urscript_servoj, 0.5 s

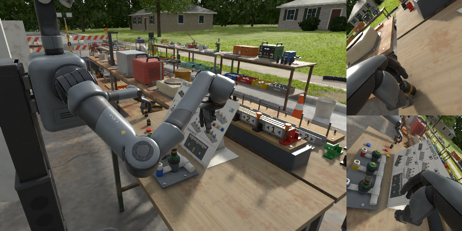R joints 17 55 1 111 87 -88 -35, 524 -299 277, 0 0 -100, 42 91 0, 37, tips 16 20 123, 26 74 124, 6 74 125, -13 40 66. L joints 22 33 2 59 30 -49 2, 632 524 39, 1 0 -100, -97 -23 -1, 39, tips 17 -19 123, 26 -75 124, 6 -75 124, -13 -40 67. Torso joints 768. Base. Camera -14 -903 665, 49 78 -39, 85 -53 0
servoj([0.2952, 0.9685, 0.0180, 1.9372, 1.5174, -1.5404, -0.6147]) # right
rq_move(156) # right
set_thumb([0.016, 0.020, 0.123]) # right
set_index([0.026, 0.074, 0.124]) # right
set_middle([0.006, 0.074, 0.125]) # right
set_ring([-0.013, 0.040, 0.066]) # right
servoj([0.3849, 0.5838, 0.0307, 1.0308, 0.5280, -0.8470, 0.0367]) # left
rq_move(150) # left
set_thumb([0.017, -0.019, 0.123]) # left
set_index([0.026, -0.075, 0.124]) # left
set_middle([0.006, -0.075, 0.124]) # left
set_ring([-0.013, -0.040, 0.067]) # left
set_torso([0.768])
set_base([0.000, 0.000, 0.0000])

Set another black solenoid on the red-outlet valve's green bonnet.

rq_move(155) # right
set_index([0.026, 0.074, 0.125]) # right
set_ring([-0.013, 0.041, 0.066]) # right
servoj([0.3841, 0.5841, 0.0306, 1.0323, 0.5268, -0.8474, 0.0378]) # left
rq_move(184) # left
set_thumb([0.017, -0.026, 0.123]) # left
set_index([0.026, -0.068, 0.124]) # left
set_middle([0.006, -0.066, 0.124]) # left
set_base([0.000, 0.000, 0.0003])
